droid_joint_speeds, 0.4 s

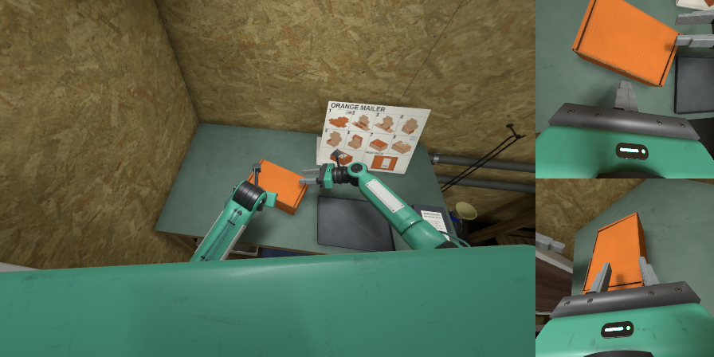R joints 17 32 -32 74 106 -53 -71, 590 -179 114, 27 86 -42, 87 -41 -28, 52. L joints 3 2 -37 107 -1 -79 19, 485 -17 151, 43 -24 -87, -34 -94 9, 0. Torso joints 925. Base. Head -3 58. Camera 124 -6 851, 53 -3 -85, -5 -100 0

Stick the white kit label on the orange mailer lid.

[-0.01, 0.08, 0.01, 0.13, 0.00, 0.01, 0.10, 0.53, 0.00, 0.00, 0.00, 0.00, 0.00, -0.01, 0.00, 1.00, -0.003, 0.000, 0.000, 0.000, 0.00, 0.00]
